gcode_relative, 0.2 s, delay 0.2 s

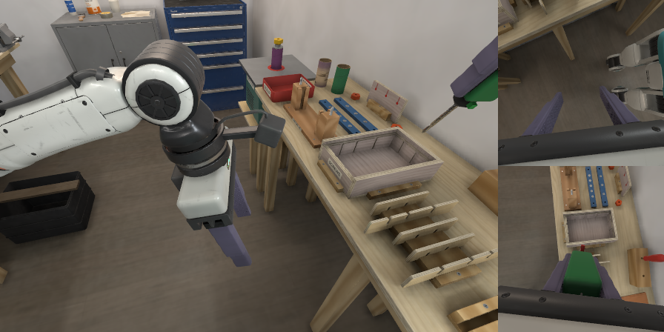R 482 -331 347, 39 1 -92, 0 -100 0, 42. L 363 11 151, -1 -25 -97, -100 -1 1, 78. Base. Head 0 43. Camera 154 1 496, 73 0 -68, 0 -100 0

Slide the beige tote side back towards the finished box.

T1 G91 G1 X0.0 Y0.0 Z0.0 A0.0 B0.0 C0.0 S31.5
M100 (base) 34.4 -1.4 -4.3
